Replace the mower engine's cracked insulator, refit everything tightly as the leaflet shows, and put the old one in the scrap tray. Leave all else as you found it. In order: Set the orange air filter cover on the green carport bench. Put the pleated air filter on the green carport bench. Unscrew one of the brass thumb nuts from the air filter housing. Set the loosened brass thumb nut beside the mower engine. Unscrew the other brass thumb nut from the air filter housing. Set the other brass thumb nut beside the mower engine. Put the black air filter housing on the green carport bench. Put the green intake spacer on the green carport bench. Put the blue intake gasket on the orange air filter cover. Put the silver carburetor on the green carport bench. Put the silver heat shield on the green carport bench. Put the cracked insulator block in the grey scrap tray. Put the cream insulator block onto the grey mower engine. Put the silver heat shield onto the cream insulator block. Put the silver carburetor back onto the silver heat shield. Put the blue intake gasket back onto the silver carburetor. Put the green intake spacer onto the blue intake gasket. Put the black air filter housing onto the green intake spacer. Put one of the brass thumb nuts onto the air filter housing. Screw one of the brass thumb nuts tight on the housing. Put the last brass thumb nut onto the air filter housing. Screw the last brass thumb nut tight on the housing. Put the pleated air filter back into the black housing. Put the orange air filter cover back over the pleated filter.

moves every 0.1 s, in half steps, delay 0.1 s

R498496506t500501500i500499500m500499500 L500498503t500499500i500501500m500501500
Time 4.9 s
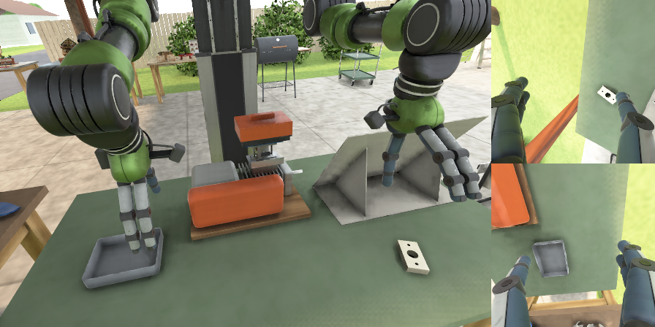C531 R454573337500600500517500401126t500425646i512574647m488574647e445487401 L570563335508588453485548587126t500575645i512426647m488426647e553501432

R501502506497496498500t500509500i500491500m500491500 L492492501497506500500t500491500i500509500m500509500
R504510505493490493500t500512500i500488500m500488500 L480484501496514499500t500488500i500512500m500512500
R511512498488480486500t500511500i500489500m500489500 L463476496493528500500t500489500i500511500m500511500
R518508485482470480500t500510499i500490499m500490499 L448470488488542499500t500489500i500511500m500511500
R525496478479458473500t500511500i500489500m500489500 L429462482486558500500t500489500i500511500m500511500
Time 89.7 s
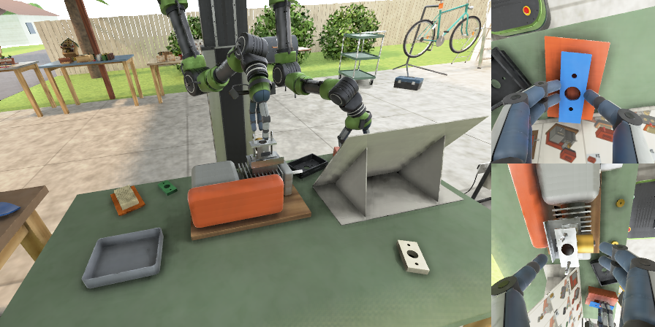C531 R510575422502599488480512597077t500452646i512547647m488547647e453553507 L600616462499600500600501493033t500525645i512474646m488474646e546558542

R496550502 L499504502
R497532500
hold
hold
R499500502
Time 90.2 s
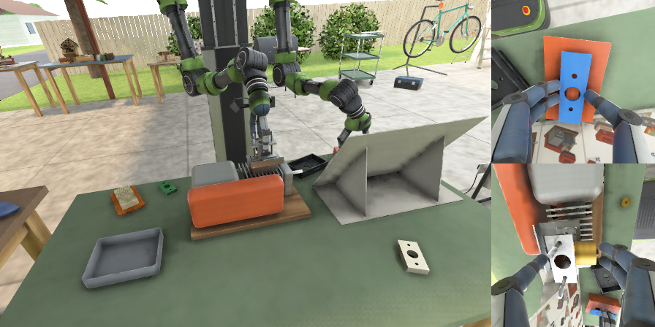C531 R510583422502599488480512597077t500452646i512547647m488547647e451554509 L600617462499600501600501494033t500524645i512474646m488474646e546558541

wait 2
Rt500505500i500495500m500495500 Lt500496499i500505499m500504499
L499498502t500499500i500501500m500501500
Rt500505500i500495500m500495500 Lt500501500i500498500m500498500
Rt500505500i500495500m500495500 L499496502t500503500i500497500m500497500
Rt500505500i500495500m500495500 L499494502t500504500i500496500m500496500
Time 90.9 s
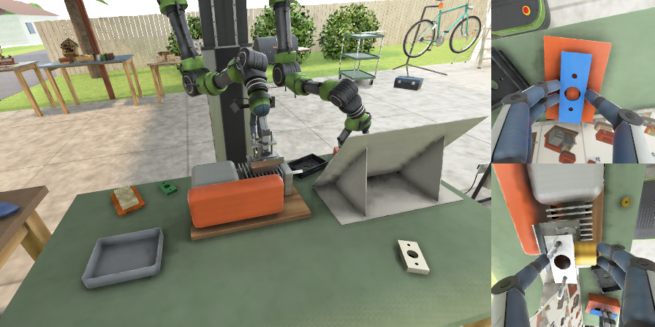C531 R510583422502599488480512597069t500457646i512542647m488542647e451554509 L600617462499600501600501494036t500526645i512473646m488473646e546558541

Rt500505500i500495500m500495500 L499492502t500506500i500496500m500496500
Rt500501500i500499500m500499500 L499486502
Rt500505499i500496499m500496499 L499484502
Rt500511498i500492499m500492499 L499482502
Rt500514498i500489499m500489499 L499484502t500501500
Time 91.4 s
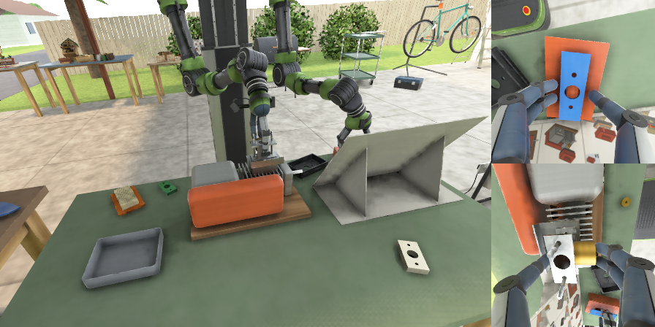C531 R510583422502599488480512597063t500460646i512540647m488540647e451554510 L600615462499600500600501494046t500532645i512469646m488469646e546558541

hold
Rt500514498i500488499m500488499
hold
hold
R499472502 L497470500500502500500t500496500i500504500m500504500
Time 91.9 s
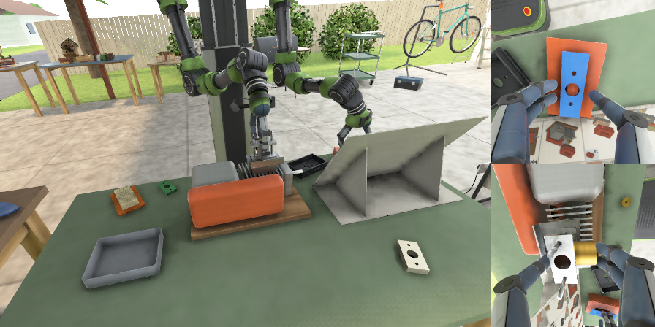C531 R510583422502599488480512597060t500462645i512539647m488539647e451554510 L600614462499600501600501494047t500533645i512468646m488468646e546558541

R499444502 L494438498t500489500i500512500m500511500
R499414502 L484400491500506500500t500489500m500511500
R498396503 L471378485499512502500t500499500i500501500m500501500
R498388503 L455368474500518503500t500495499i500504499m500504499
R492390501 L439370465499526504500t500500501i500501500m500500501
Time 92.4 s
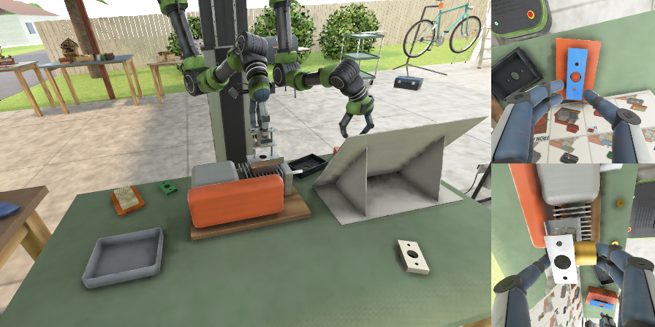C531 R510570422502599488480513597060t500462645i512539647m488539647e453553507 L598599461499600500600501490031t500524645i512477647m488476646e546558541

R466410496500508500500 L423380453501532506500t500494499i500506499m500505499
R432434489503518500500 L410392444501538506500t500491497i500508498m500507498
R395462483503528500500 L398406436503544507500t500499500i500500501m500501500
R371482478503534500500 L389420432503548507500t500497500i500502500m500503500
R358498476502538501500 L382432428503550507500t500503502i500498501m500499501
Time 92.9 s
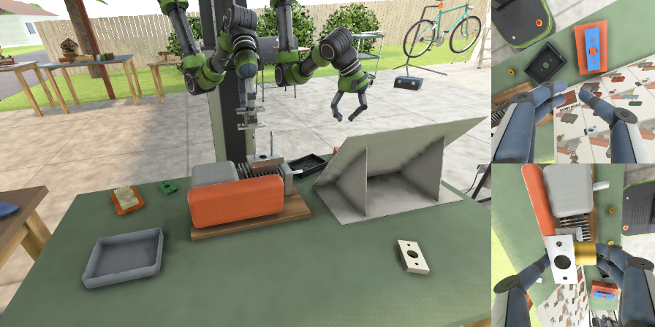C531 R499556420501599488490512599060t500462645i512539647m488539647e455551502 L582577450496600502594504467019t500518644i512482646m488481646e547556532

R353506476500540500500 L379444425503550507500t500498500i500503500m500502500
R351516476502542501500 L379454425503552507500t500502501i500499501m500499501
R353524476502542501500 L377462424503552507500
R356534475502540501500 L377470424503552507500
R360544478500538500500 L378476423504552505500
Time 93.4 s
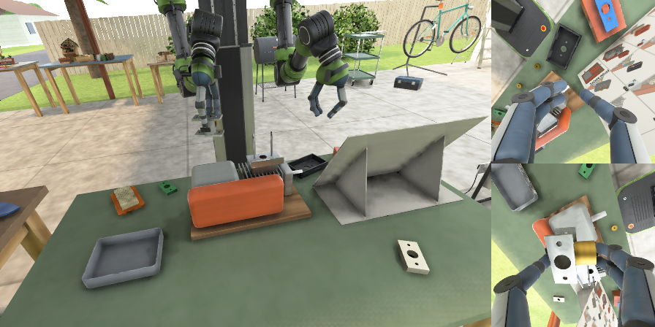C531 R470559415499599490518510598060t500462645i512539647m488539647e446553503 L558567435494600506577509436020t500519645i512482647m488481647e543552519

R364556478500536500500 L378482423504552505500t500501500i500499500
R370568480502536501500 L377484424504552505500
R382582481502534501500 L377488424504552505500
R392596483500530503500 L377492424504552505500
R405610485499526502500 L380498424505552503500
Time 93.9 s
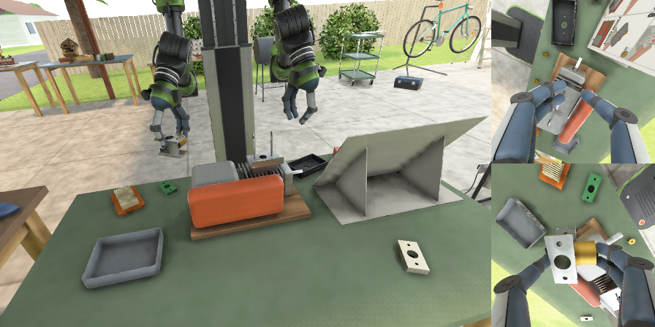C531 R444572410497600492541509591060t500462645i512539647m488539647e438555507 L534564419494599512549513414022t500520645i512481647m488481647e537546506

R420622488499522502500 L385504427505550503500
R435630491500518500500 L406514442505540503500
R450636495500514500500 L431524459502528504500
R465640498499510502500 L462522478500516503500
R478636500497506500500
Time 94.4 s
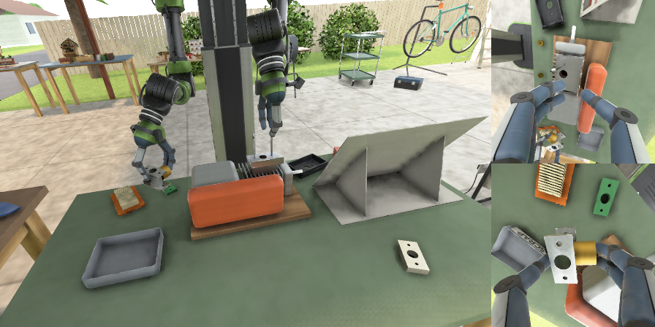C531 R429597407495600493553508584060t500462645i512539647m488539647e434557511 L514566407497598517522518404022t500520645i512481647m488481647e529537495

R490618500497504500500
R496592502
R500558503
hold
hold
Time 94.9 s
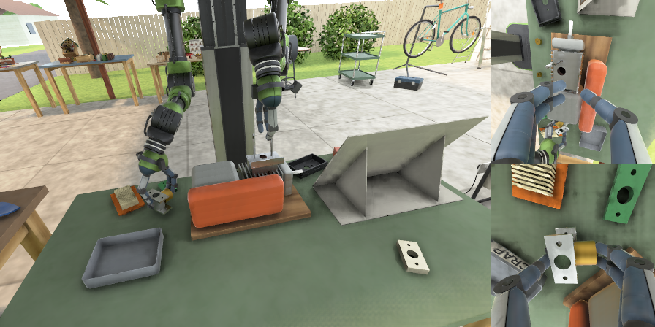C531 R427618407495600492555509583060t500462645i512539647m488539647e434557513 L513567406496598517520517404022t500520645i512481647m488481647e528537494

R503500502
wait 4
R502496501 L502500504
hold
R503496502
R503496502 L503498502
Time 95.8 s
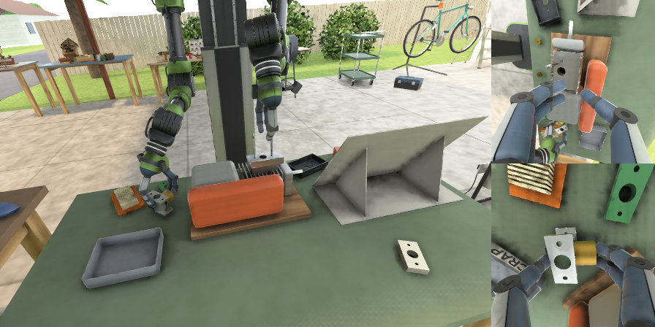C531 R427619407495600492555509583060t500462645i512539647m488539647e434557512 L513567406496598517520517404022t500520645i512481647m488481647e528537494

hold
hold
hold
R500504503 L500522503
R500510503499500502500 L500548503
R500514503 L502578504
